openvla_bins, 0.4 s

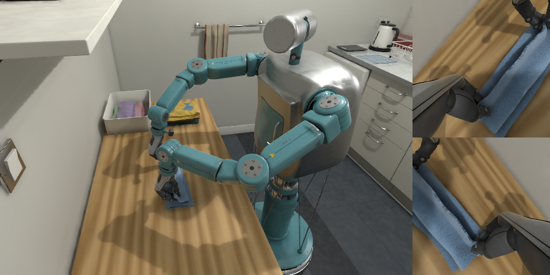R -184 97 1161, 46 62 64, -80 59 1, 0, tips 18 40 125, 22 52 126, 4 45 125. L -116 221 977, 49 69 53, 86 -46 -20, 0, tips 16 -39 125, 21 -51 126, 4 -50 125. Base. Camera 772, 0 -83 -56

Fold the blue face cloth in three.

127 127 127 129 128 128 0 124 96 144 130 155 139 126 150 134 127 128 128 128 128 128 1 124 160 144 130 102 139 127 110 134 128 128 128
